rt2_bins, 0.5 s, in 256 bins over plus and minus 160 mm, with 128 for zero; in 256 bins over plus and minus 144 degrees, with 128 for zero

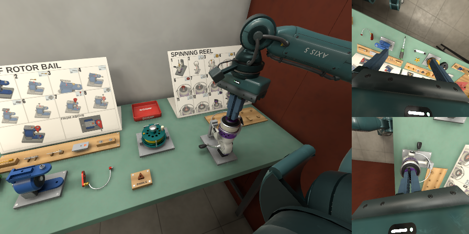R 329 -353 183, 0 0 -100, 99 14 0, 6. L 379 366 354, 0 0 -100, 0 100 0, 110. Base. Head -29 38. Camera 105 -41 444, 69 -38 -62, -48 -88 0

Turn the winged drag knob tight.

0 128 128 128 128 128 73 255 128 128 128 128 128 128 0 128 128 128 128 128
